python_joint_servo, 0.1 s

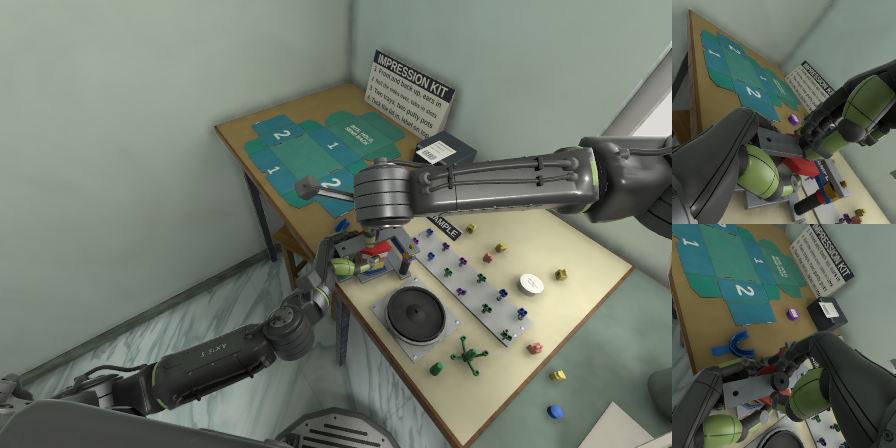R joints 95 16 -102 112 55 -88 105, 445 6 120, -1 -1 -100, 100 -9 -1, 26, tips 14 26 124, 23 68 125, 6 67 125, -9 42 57, -22 40 52. L joints 8 30 -54 120 -44 -46 150, 441 12 76, 55 -81 -20, -82 -57 0, 28, tips 14 -17 124, 14 -75 125, 6 -45 63, -10 -43 56, -22 -42 51. Torso joints 443. Base. Camera 98 14 557, 63 11 -77, 17 -98 0
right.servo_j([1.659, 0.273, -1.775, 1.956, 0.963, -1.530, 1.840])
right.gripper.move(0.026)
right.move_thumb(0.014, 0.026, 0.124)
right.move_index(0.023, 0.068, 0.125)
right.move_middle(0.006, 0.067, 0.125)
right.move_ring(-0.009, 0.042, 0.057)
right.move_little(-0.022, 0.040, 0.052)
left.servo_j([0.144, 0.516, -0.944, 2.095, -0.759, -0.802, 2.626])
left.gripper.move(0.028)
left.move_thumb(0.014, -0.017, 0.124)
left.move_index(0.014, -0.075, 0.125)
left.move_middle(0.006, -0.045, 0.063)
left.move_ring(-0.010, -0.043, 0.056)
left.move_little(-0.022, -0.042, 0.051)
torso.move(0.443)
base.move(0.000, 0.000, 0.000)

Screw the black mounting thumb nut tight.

right.servo_j([1.667, 0.417, -1.803, 2.012, 0.927, -1.206, 1.431])
right.gripper.move(0.027)
right.move_middle(0.006, 0.068, 0.125)
right.move_ring(-0.009, 0.041, 0.058)
right.move_little(-0.021, 0.041, 0.052)
left.servo_j([0.139, 0.514, -0.944, 2.083, -0.770, -0.794, 2.634])
left.gripper.move(0.013)
left.move_thumb(0.014, -0.046, 0.117)
left.move_index(0.018, -0.047, 0.117)
left.move_ring(-0.011, -0.042, 0.056)
torso.move(0.446)
